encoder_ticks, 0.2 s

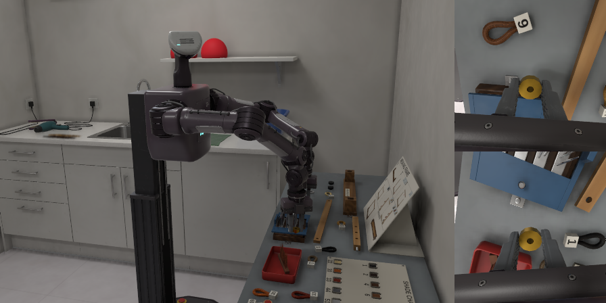R joints 94 9 -126 78 -55 10 -133, 506 -49 78, 0 0 -100, 91 42 0, 28. L joints 74 42 -95 83 -73 -10 41, 506 229 77, 0 0 -100, 100 1 0, 28. Torso joints 760. Base. Camera 662 -1529 768, -26 93 -25, 96 27 -2
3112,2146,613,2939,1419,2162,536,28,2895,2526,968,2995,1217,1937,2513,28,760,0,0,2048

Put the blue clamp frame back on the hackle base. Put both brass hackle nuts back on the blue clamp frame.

3123,2131,616,2951,1414,2165,521,0,2887,2524,991,3022,1196,1921,2795,0,759,0,0,2048
